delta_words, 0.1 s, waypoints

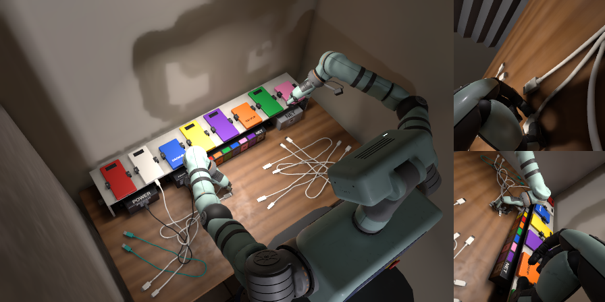R 275 1031 864, -3 100 8, -94 0 -33, 11, tips 14 22 90, 14 56 91, 5 37 63. L 17 1274 660, 13 96 23, -87 0 49, 3, tips 14 -27 91, 15 -49 92, 5 -36 62. Base. Camera 2074, 2 84 54, 100 -2 0

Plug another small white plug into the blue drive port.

R right 0 close 1t500500500i500500500m500500500 L down 1 close 3t501498498i501502498m500499499 B500500500
